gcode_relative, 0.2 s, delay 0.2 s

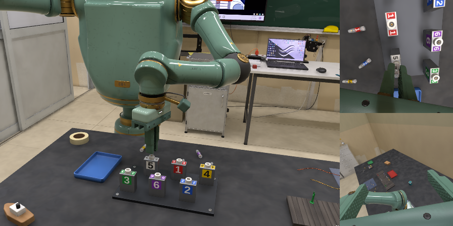R 440 39 555, 48 83 -28, 86 -51 -2, 110. L 479 186 94, 1 0 -100, 93 -38 1, 9. Camera 1146 332 467, -92 -14 -37, -16 99 3

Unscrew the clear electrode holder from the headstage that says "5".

T1 G91 G1 X0.0 Y-0.1 Z0.0
T2 G91 G1 X0.0 Y-0.1 Z0.0 A-0.1 B0.1 C24.1 S0.0
